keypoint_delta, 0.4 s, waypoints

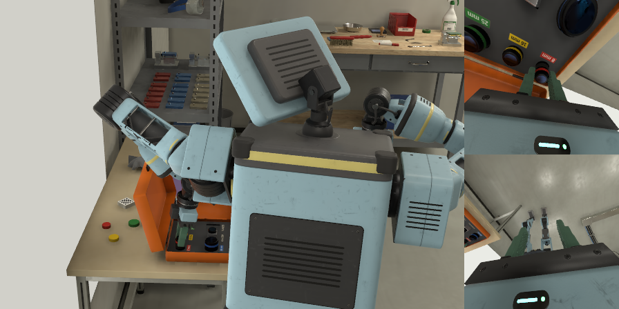R 414 755 1573, 0 100 0, 98 0 -19, 58. L -132 996 1554, -18 98 -4, 24 1 -97, 27. Base. Camera 1052, 1 41 91, 100 -3 0

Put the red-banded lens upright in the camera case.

R500500500 L499505499501500506503500497 B500500500
